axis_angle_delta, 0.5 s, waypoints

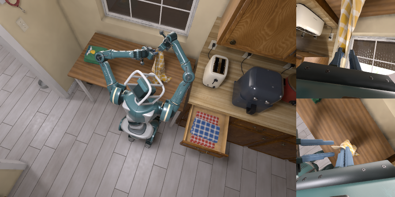R 476 -1 1263, 18 37 -91, 94 -35 4, 2. L 441 31 1256, 75 -42 -51, 49 87 0, 22. Base. Camera -431 -198 2278, 40 13 -91, 34 -94 2

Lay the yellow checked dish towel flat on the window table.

right position: 0.0 0.0 0.0; rotation: 0.26 0.22 -0.94 0.1; gripper: 0.0
left position: 1.5 -0.8 -1.0; rotation: -0.75 -0.31 -0.59 0.1
base: 0.0 0.0 0.0
